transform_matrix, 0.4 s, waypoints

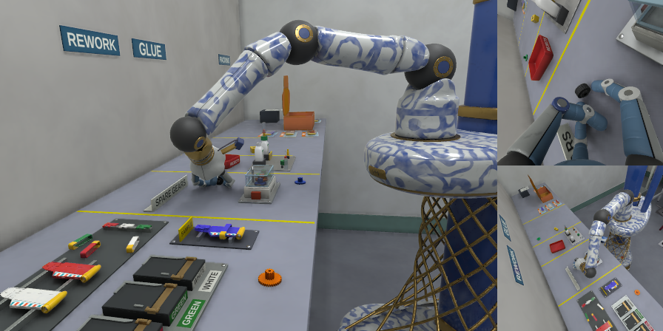R 563 -192 24, -37 -71 -60, 28 53 -80, 40, tips 0 29 103, 23 15 146, -24 15 147. Base. Camera 746 699 282, -28 -93 -25, -95 30 -4
matrix: -0.886 0.279 -0.369 0.563 0.463 0.531 -0.710 -0.192 -0.002 -0.800 -0.600 0.024; gripper: 0.040; thumb: 0.000 0.029 0.103; index: 0.023 0.015 0.146; middle: -0.024 0.015 0.147
base: 0.000 0.000 0.000

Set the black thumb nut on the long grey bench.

matrix: -0.886 0.360 -0.291 0.560 0.463 0.689 -0.558 -0.197 0.000 -0.629 -0.777 0.039; gripper: 0.037; index: 0.022 0.013 0.147; middle: -0.022 0.013 0.147
